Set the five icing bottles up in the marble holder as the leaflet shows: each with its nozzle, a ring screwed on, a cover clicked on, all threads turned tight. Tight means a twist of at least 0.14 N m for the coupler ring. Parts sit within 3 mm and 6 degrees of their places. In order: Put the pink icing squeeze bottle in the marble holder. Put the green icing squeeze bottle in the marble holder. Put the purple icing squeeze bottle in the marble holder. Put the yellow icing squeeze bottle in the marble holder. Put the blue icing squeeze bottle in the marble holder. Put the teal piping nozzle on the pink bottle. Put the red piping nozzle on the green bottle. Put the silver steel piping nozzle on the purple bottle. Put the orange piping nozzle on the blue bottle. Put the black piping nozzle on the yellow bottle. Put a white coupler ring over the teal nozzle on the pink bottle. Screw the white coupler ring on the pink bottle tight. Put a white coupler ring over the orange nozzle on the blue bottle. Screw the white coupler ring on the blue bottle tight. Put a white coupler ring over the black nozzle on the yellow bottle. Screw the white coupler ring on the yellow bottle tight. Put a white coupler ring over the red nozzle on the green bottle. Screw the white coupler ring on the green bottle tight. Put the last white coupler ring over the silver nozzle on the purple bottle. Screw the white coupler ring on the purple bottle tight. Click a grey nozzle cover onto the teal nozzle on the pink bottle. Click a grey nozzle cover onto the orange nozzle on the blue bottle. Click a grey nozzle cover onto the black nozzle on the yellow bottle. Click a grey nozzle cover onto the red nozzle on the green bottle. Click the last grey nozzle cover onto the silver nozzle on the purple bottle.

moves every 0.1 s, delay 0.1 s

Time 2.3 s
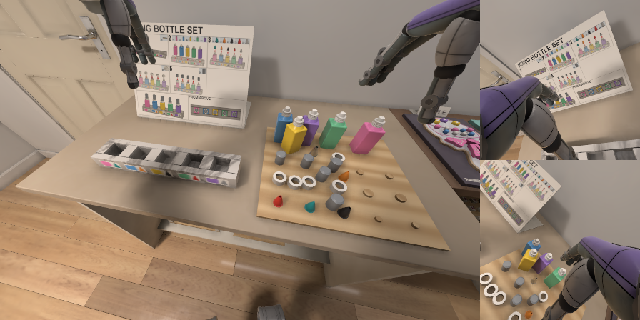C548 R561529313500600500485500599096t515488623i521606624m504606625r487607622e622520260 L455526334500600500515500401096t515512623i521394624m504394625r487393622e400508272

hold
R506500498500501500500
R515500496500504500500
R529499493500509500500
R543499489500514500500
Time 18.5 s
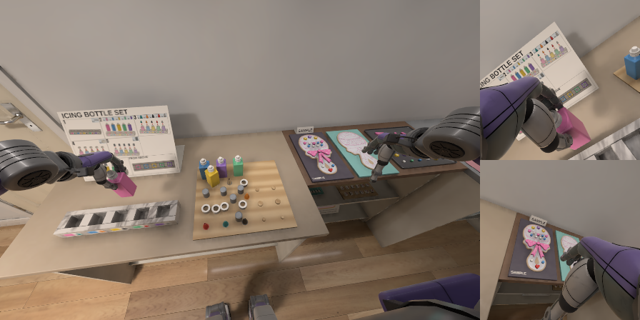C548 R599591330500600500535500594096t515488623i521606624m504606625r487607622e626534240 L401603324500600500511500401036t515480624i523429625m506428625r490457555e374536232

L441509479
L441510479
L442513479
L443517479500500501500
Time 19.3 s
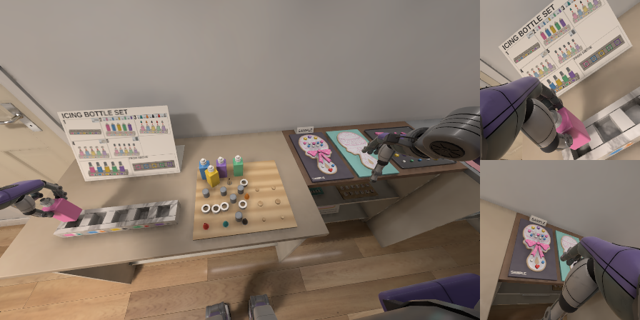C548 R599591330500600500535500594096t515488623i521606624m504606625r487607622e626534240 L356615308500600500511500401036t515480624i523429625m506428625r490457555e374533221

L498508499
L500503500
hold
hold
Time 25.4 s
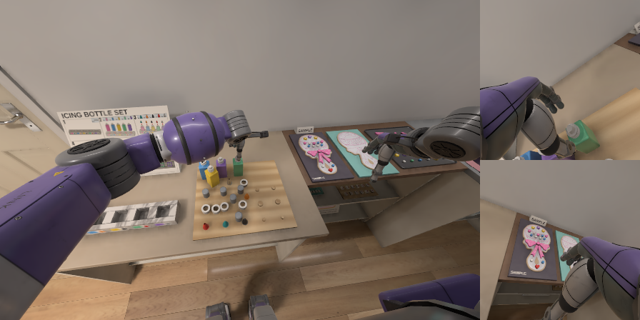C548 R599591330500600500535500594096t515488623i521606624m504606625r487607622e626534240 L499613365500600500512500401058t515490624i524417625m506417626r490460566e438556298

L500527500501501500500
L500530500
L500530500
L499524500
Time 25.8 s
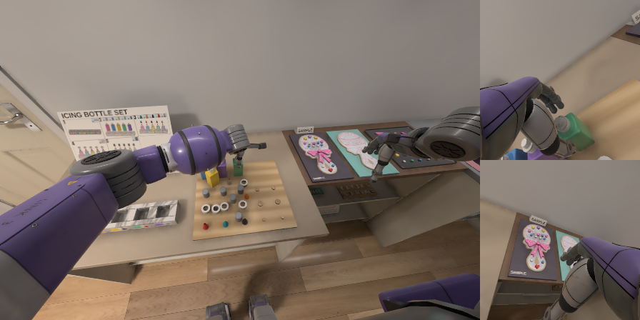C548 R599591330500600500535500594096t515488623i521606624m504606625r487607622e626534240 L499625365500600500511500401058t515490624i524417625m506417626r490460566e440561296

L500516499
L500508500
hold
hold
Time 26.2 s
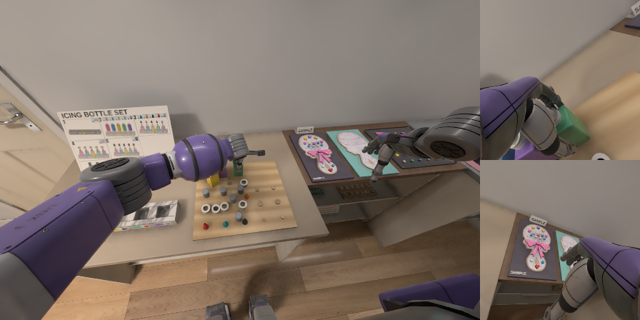C548 R599591330500600500535500594096t515488623i521606624m504606625r487607622e626534240 L498631365500600500511500401058t515490624i524417625m506417626r490460566e442565295

hold
Lt500495500i500505500m500505500
hold
Lt500495500i500505500m500505500
Lt500496500i500505500m500505500
Lt500496500i500505500m500506500
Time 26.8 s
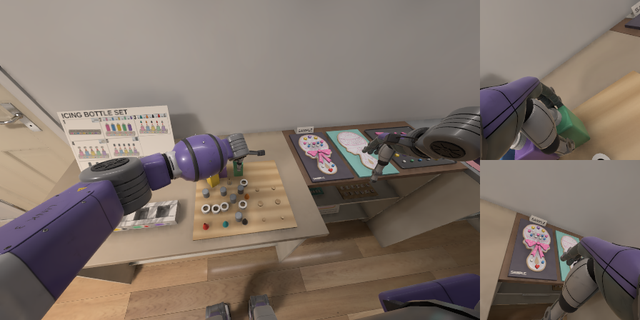C548 R599591330500600500535500594096t515488623i521606624m504606625r487607622e626534240 L498631365500600500511500401049t515486624i524421625m506421626r490460566e442565295

Lt500496500i500505500m500506500
Lt500496500i500505500m500506500
Lt500496500i500505500m500506500
Lt500499500i500501500m500501500
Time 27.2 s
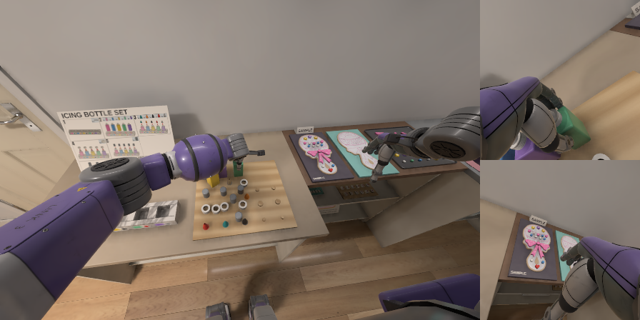C548 R599591330500600500535500594096t515488623i521606624m504606625r487607622e626534240 L498631365500600500511500401040t515482625i524427625m506427626r490460566e442565295

Lt501488498i499504499m500505498r500500499
Lt502477495i499509498m500510496r500500497
Lt502470492i499513497m499514495
L500495500r500500497e498494503
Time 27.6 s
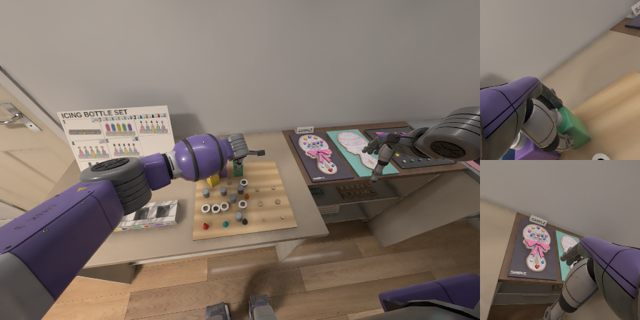C548 R599591330500600500535500594096t515488623i521606624m504606625r487607622e626534240 L498631365500600500511500401037t516480624i524428625m507429626r490460564e442565295

L500485500t502471491i498515496m499516494r500500497
L500469500
L499453499r500500497
L496443498t502471492r500499497
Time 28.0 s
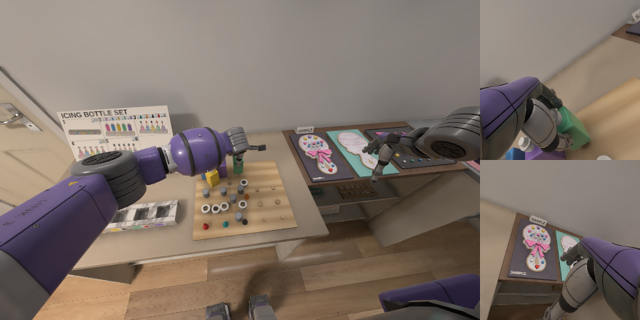C548 R599591330500600500535500594096t515488623i521606624m504606625r487607622e626534240 L498622365500600501511501401036t515480624i523428625m506429625r490460561e440562296

L492440496e482470506
L484444491e476471503
L474451485m500515495r500499498e466475497
L462470477
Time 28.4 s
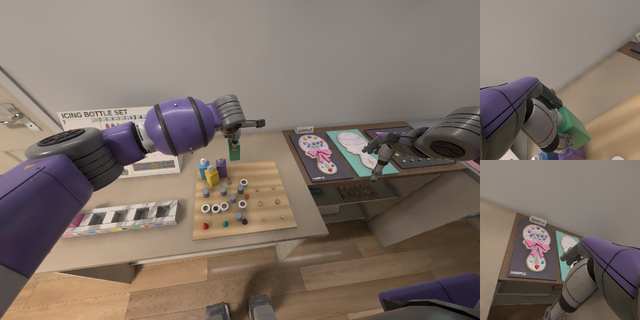C548 R599591330500600500535500594096t515488623i521606624m504606625r487607622e625534240 L494599362500600501511501401036t515480624i523429625m506429625r490459558e432551298

L453488473
L447502469r500498499
L446509468
L445509468e450499462
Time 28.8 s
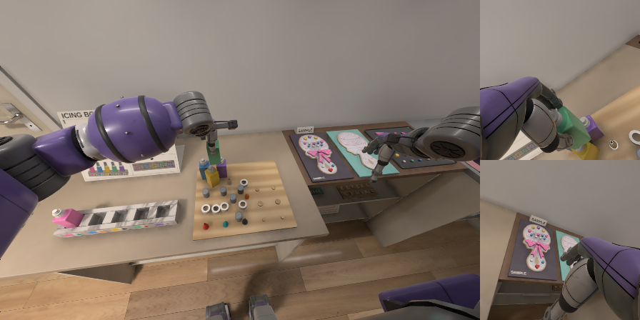C548 R599591330500600500535500594096t515488623i521606624m504606625r487607622e626534240 L474594351500600501511501401036t515480624i523429625m506429625r490457556e413549291

L447509469e454495460
L446509469e457494455
L446510468
L446509468
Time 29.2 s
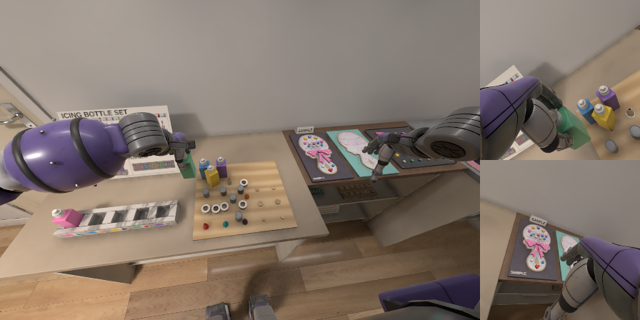C548 R599591330500600500535500594096t515488623i521606624m504606625r487607622e626534240 L452598338500600501511501401036t515480624i523429625m506429625r490456556e393548274

L447509468
L447508469
L447508469499500500500
L448513469
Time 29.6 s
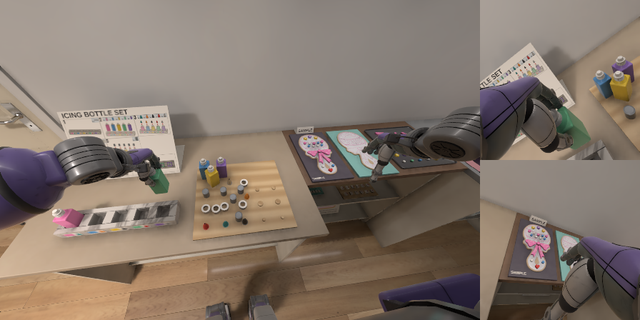C548 R599591330500600500535500594096t515488623i521606624m504606625r487607622e626534240 L430602326500600501511501401036t515480624i523429625m506429625r490456556e380544251

L451522471
L463530478
L477536486
L488533493
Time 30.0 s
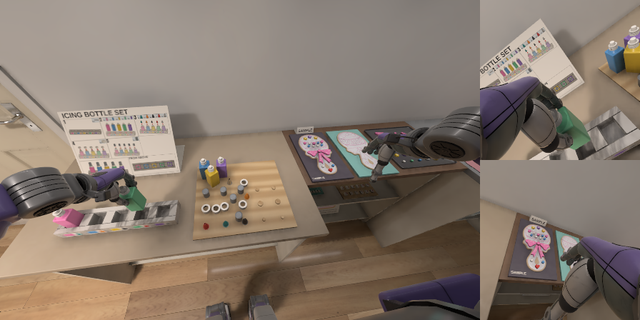C548 R599591330500600500535500594096t515488623i521606624m504606625r487607622e626534240 L412612315500600500511500401036t515480624i523429625m506429625r490456556e375539232

L496522497
L499510499500500501500
hold
hold
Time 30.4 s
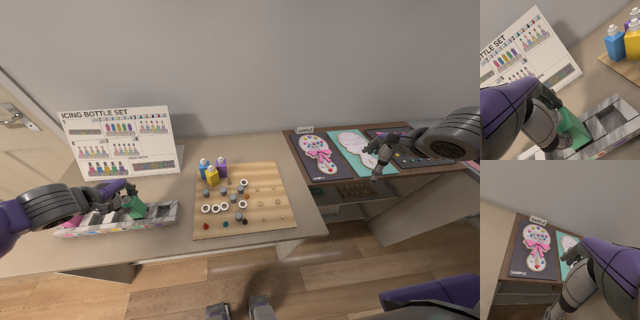C548 R599591330500600500535500594096t515488623i521606624m504606625r487607622e626534240 L410620314500600500511500401036t515480624i523429625m506429625r490456556e375541232

hold
L500501501t501471492i499515497
L500503501
L500506500
L500508499
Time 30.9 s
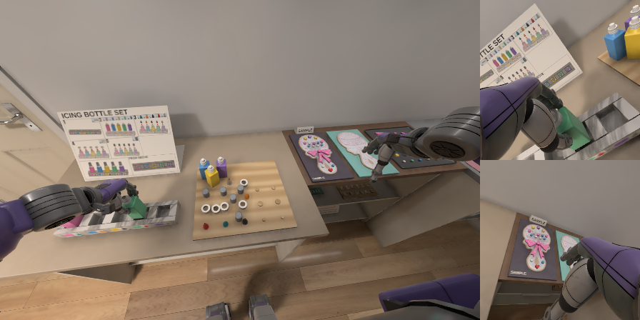C548 R599591330500600500535500594096t515488623i521606624m504606625r487607622e626534240 L410621314500600500511500401036t514480624i524429626m506429625r490456556e375541232

L500511500
L500512500e501503506
L499516499
L500515500
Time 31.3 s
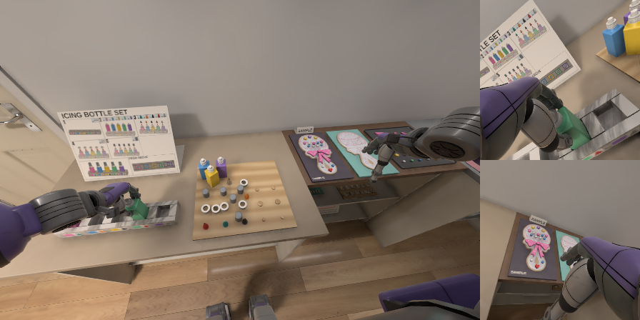C548 R599591330500600500535500594096t515488623i521606624m504606625r487607622e625534240 L410626314500600500511500401036t515480624i524429626m507429625r490456556e375543233

L500513499
L500510499
hold
L500502500
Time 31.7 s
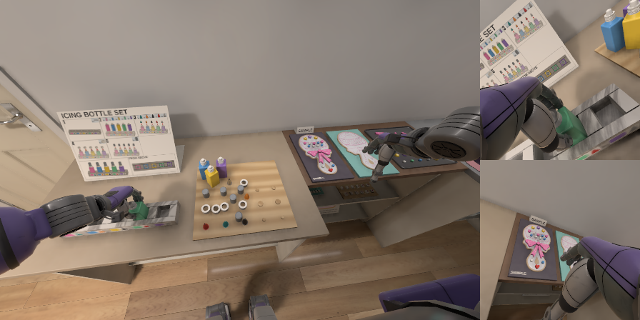C548 R599591330500600500535500594096t515488623i521606624m504606625r487607622e626534240 L410631314500600500511500401036t515480624i524429626m507429626r490456556e376545235

hold
L500501499
Lt502477494i499511497m499511496
Lt501492499i500504499m500504499
L500500500t500501500i500499500m500499500
Lt500502500i500499500
Lt500502500i500498500m500499500
Lt500502500i500498500m500498500
L500498500t500505500i500494500m500494500r500501502
L500491500t500508500i500490500m500489500r500501505
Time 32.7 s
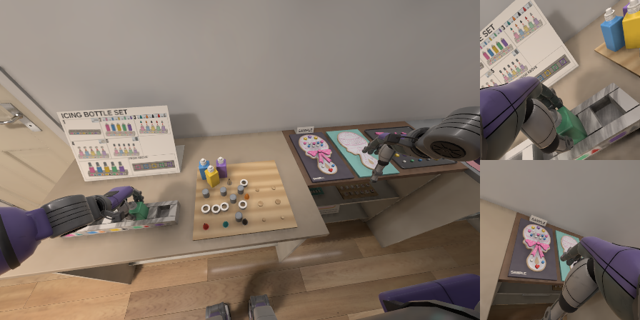C548 R599591330500600500535500594096t515488623i521606624m504606625r487607622e626534240 L410631314500600500511500401042t515483624i524426626m507427626r490456556e376545235

L501480501t500506500m500491500r500501505
L506466504r500501505
L513457509r500501505
L524457518r500501504
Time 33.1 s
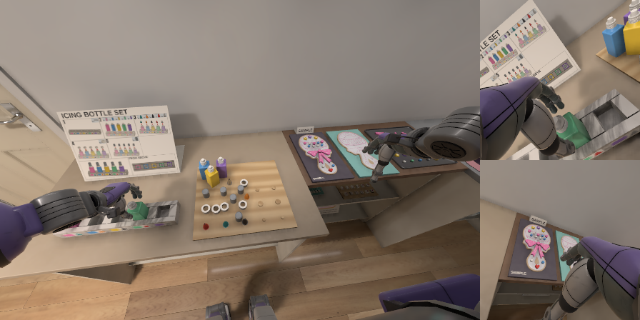C548 R599591330500600500535500594096t515488623i521606624m504606625r487607622e626534240 L411623314500600500511500401058t514490624i524417626m507417626r490458561e375542233

L535463526r500501503
L543473531r500501502e510508543
L547481533e515510551
L549487535e521512555
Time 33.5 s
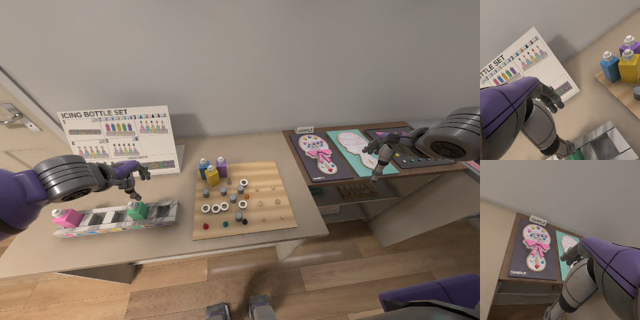C548 R599591330500600500535500594096t515488623i521606624m504606625r487607622e626534240 L424608324500600500511500401059t514490624i524416626m507416626r490459565e377543244

L551494535e526514555
L550494536501501500500e531512552
L551496536e536510550
L551498536e540509548
